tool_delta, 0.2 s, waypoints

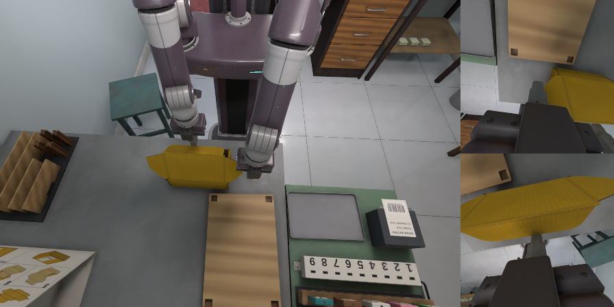R -129 632 366, 0 100 0, -100 0 7, 0. L 53 633 249, -6 100 0, -100 -6 7, 0. Base. Camera 799, -1 89 45, 100 1 0

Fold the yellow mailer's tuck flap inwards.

R473525510501500500500 L499500500 B500500500
